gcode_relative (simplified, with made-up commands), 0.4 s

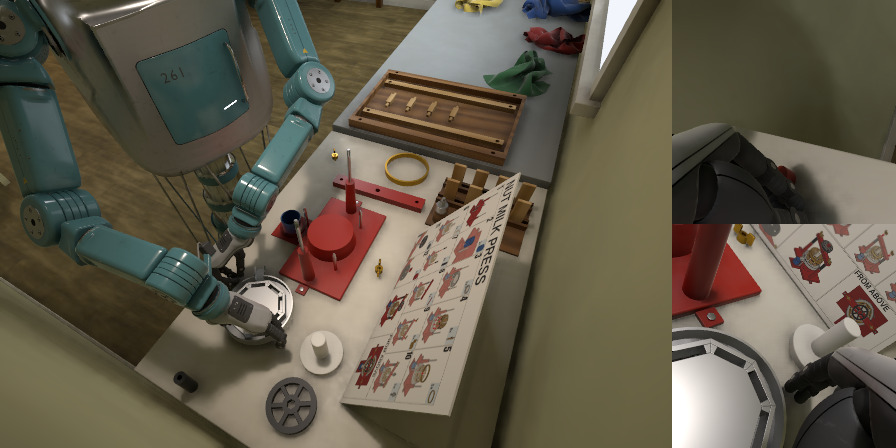R 521 -210 819, -18 -13 -97, 81 55 -22, 96, tips 15 -12 123, 21 106 124, 4 106 125. L 378 -162 804, 7 0 -100, 15 99 1, 0, tips 15 -39 125, 21 -52 126, 4 -54 126. Base. Camera 862 -243 1482, -49 39 -78, 68 73 -6

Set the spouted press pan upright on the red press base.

T1 G91 G1 X-7.3 Y0.5 Z-6.4
T2 G91 G1 X7.6 Y0.2 Z-5.9
T2 M100 (thumb) 1.0 -10.3 -4.3
T2 M100 (index) -0.8 7.2 -3.6
T2 M100 (middle) 0.0 3.1 -1.9
